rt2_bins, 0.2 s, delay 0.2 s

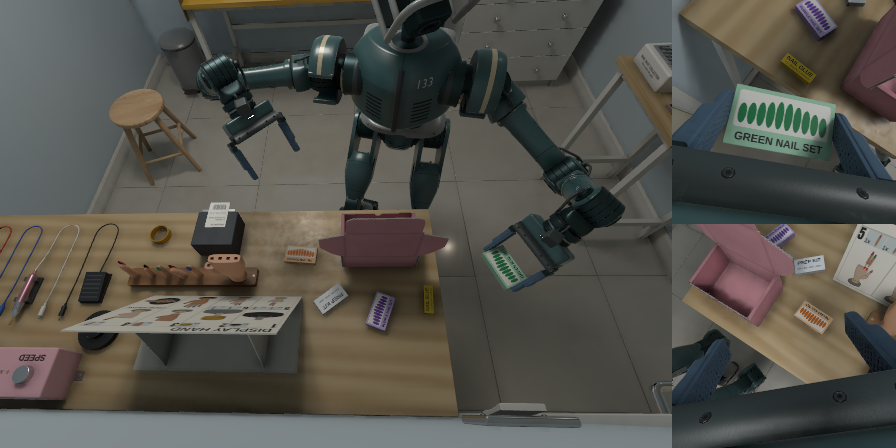R 413 -250 302, 37 53 -76, 82 -57 0, 110. L 520 297 184, 37 -52 -77, -83 -56 -1, 92. Base. Camera 870 36 892, -47 -16 -87, -23 97 -5

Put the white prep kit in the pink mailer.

0 128 128 128 128 128 128 0 128 128 128 128 128 128 47 127 103 137
